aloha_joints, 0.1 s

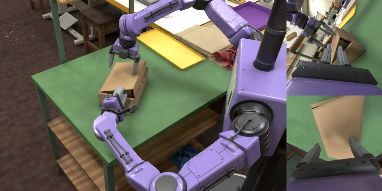R joints 124 25 60 87 -41 -86 -13, 570 -103 137, 18 1 -98, -98 -2 -18, 94. L joints 71 53 96 98 2 -49 27, 525 42 125, 6 -100 -8, -35 6 -94, 22. Torso joints 595. Base. Camera 226 894 884, 18 -74 -65, -96 -26 3
[1.247, 0.931, 1.678, 1.707, 0.030, -0.850, 0.475, 0.24, 2.166, 0.438, 1.040, 1.526, -0.721, -1.501, -0.234, 1.00, 0.595, 0.000, 0.000, 0.000]

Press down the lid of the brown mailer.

[1.305, 0.969, 1.687, 1.736, 0.031, -0.873, 0.552, 0.24, 2.145, 0.448, 1.020, 1.570, -0.774, -1.442, -0.223, 1.00, 0.594, 0.000, 0.000, 0.000]
